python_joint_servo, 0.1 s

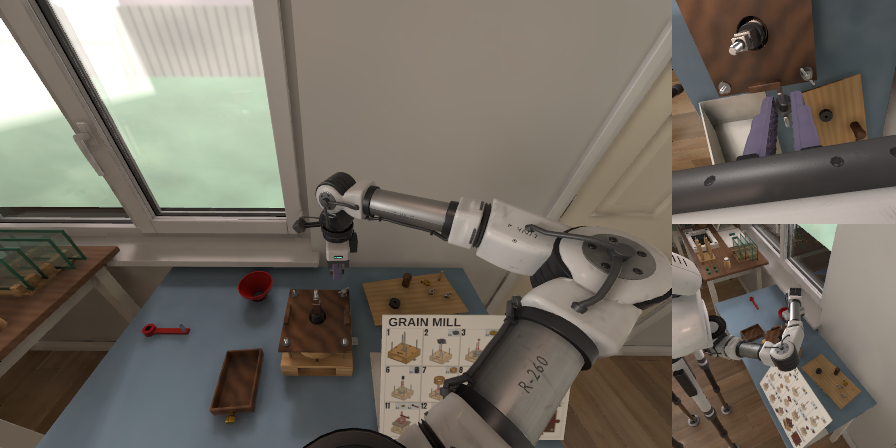R joints 50 109 -84 119 -71 86 -34, 647 86 277, 1 0 -100, 97 22 1, 15. Torso joints 675. Base. Camera 256 16 721, 79 15 -60, 18 -98 0
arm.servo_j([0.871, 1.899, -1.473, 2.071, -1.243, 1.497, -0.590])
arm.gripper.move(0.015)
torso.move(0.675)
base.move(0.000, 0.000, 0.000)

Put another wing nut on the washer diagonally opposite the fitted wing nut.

arm.servo_j([0.820, 1.885, -1.389, 2.157, -1.212, 1.541, -0.447])
arm.gripper.move(0.000)
